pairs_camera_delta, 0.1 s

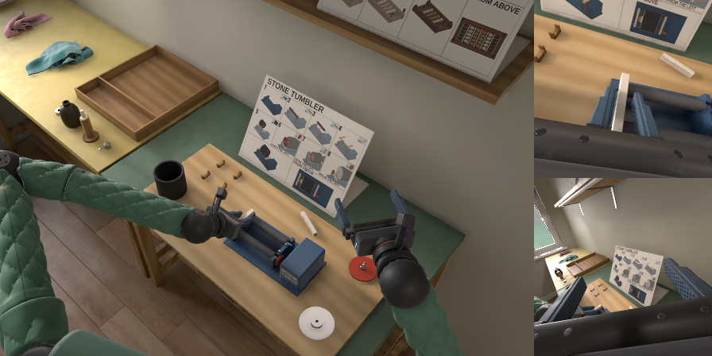R 207 48 1038, -18 -68 71, 98 -15 10, 110. L -71 117 1467, 52 -4 85, 76 47 -44, 27. Base. Camera 1248, 0 -67 -74

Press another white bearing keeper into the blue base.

R: position x=+0 y=+0 z=+1 rotation rx=+0.0 ry=+0.0 rz=+0.0 | L: position x=+0 y=-2 z=-1 rotation rx=-0.1 ry=+0.0 rz=+0.0 | base forward=+0 left=+0 turn_left=+0.0
